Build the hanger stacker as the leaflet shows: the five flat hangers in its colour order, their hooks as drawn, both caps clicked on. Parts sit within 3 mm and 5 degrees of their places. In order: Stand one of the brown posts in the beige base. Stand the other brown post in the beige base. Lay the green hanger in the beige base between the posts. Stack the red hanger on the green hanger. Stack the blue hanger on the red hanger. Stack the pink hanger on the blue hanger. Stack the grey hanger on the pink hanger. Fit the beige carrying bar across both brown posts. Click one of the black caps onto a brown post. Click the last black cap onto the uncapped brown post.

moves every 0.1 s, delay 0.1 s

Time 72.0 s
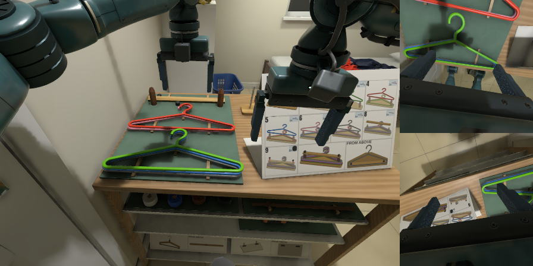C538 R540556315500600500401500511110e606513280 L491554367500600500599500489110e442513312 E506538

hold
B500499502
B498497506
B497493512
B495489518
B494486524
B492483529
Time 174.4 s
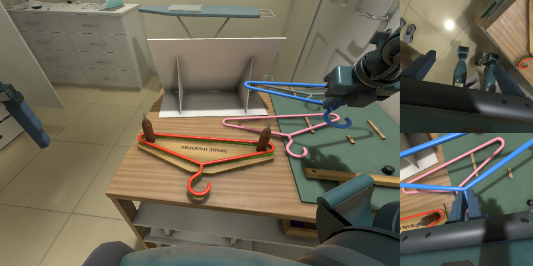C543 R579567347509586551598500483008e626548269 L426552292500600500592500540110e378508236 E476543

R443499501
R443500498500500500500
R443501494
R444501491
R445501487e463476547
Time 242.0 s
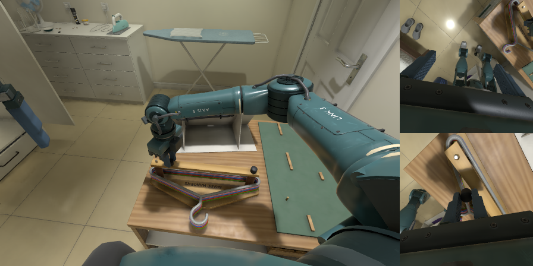C543 R472622344501600500548500588020e545553333 L426552292500600500592500540110e378508236 E476543

R500500501501500500500
hold
R499500501
R491500505
R483501510
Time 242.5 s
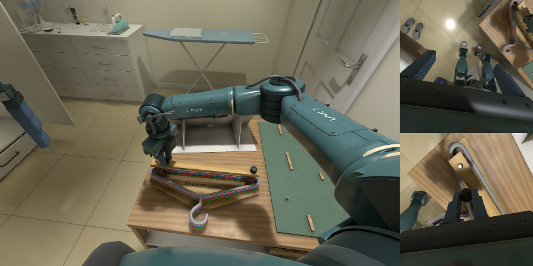C543 R470622345501600500548500588020e543554333 L426552292500600500592500540110e378508236 E476543

R477502512
R477503513
R485506509
R494510504
R499512501
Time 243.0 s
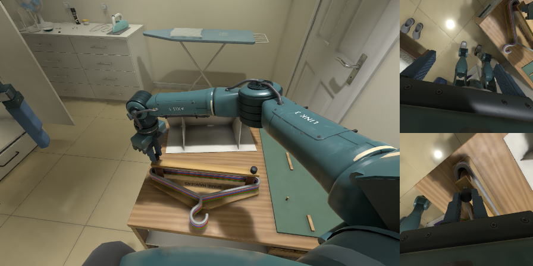C543 R460624350501600500548500588020e531555330 L426552292500600500592500540110e378508236 E476543

R500510500
R501507501
R501503501
hold
hold
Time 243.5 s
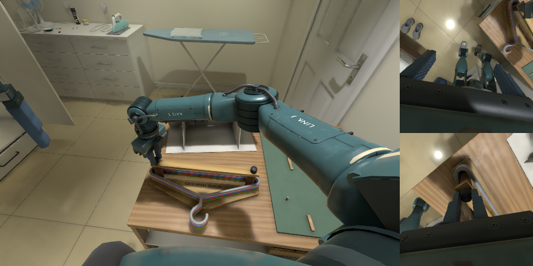C543 R459628351500600500548500588020e530557330 L426552292500600500592500540110e378508236 E476543

R501500501500500500511
hold
R500500500
hold
R499497499
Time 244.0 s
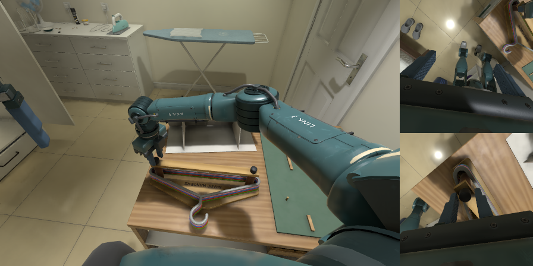C543 R460628351500600500548500588031e530557330 L426552292500600500592500540110e378508236 E476543

R499492499
R500488500
R500488500
R500491500
hold
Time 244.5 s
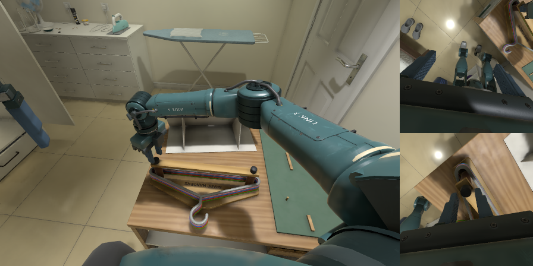C543 R459624351500600500548500588031e531555330 L426552292500600500592500540110e378508236 E476543

hold
R500500500500500500468
hold
hold
hold
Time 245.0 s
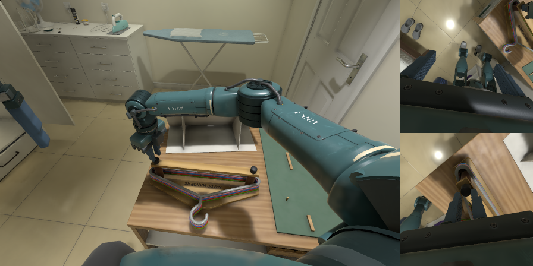C543 R459623351500600500548500588014e531554330 L426552292500600500592500540110e378508236 E476543

hold
hold
R500501500
R500505500
R500510500
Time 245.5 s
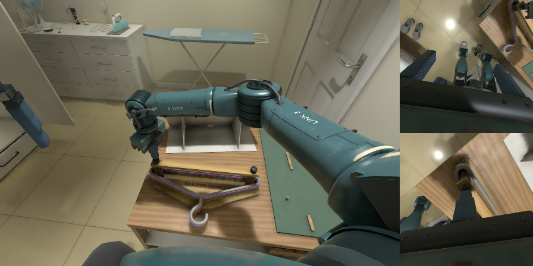C543 R459623351500600500548500588000e531555330 L426552292500600500592500540110e378508236 E476543

R500512500
R500512500
R501517500
R501521500
R501521500
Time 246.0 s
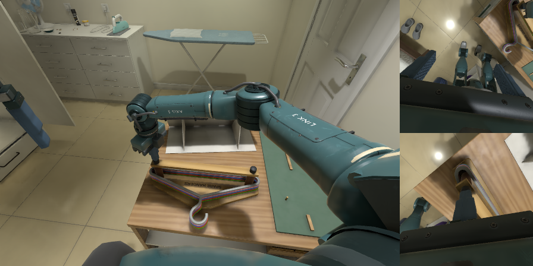C543 R459626351500600500548500588000e530556331 L426552293500600500592500540110e378508236 E476543

hold
hold
R501510500
R501498500
R503481499
R506464497500501500540
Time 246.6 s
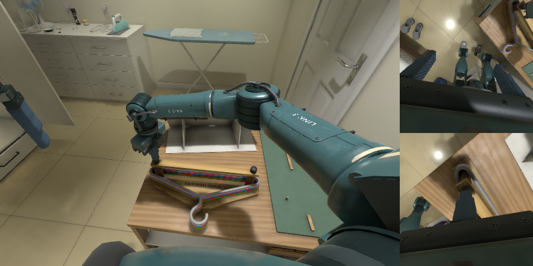C543 R459625350501600500548500588000e530556330 L426552292500600500592500540110e378508235 E476543

R513458492500501500540
R519462489500500500540e527477507
R520469489500500500540
R517477490500500500540
R509489494500500500540
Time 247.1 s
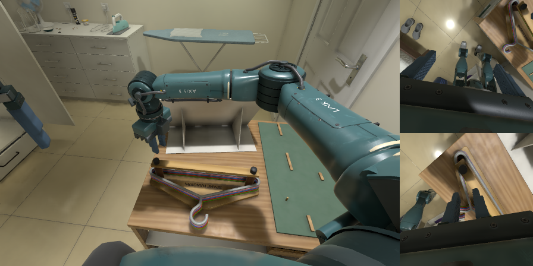C543 R467607346500600500548500587029e541546333 L426552292500600500592500540110e378508235 E476543

R503497499499500500532
R500500500
hold
hold
hold
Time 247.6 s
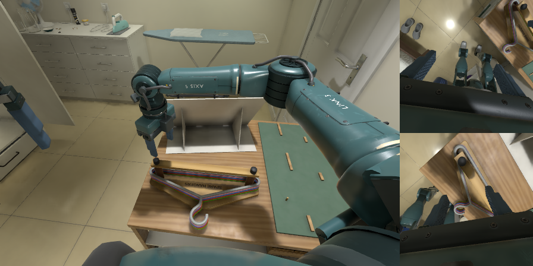C543 R469604345500600500548500587070e544545334 L426552292500600500592500540110e378508236 E476543

hold
hold
hold
hold
hold
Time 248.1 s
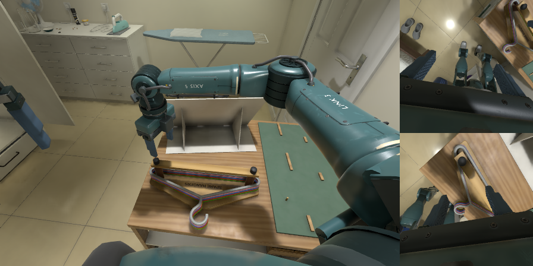C543 R469604345500600500548500588070e544545334 L426552292500600500592500540110e378508236 E476543

hold
hold
hold
hold
hold
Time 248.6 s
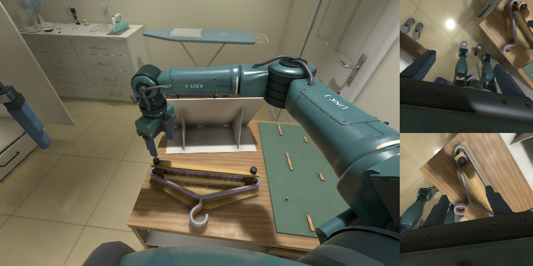C543 R469604345500600500548500588070e544545334 L426552292500600500592500540110e378508236 E476543

done
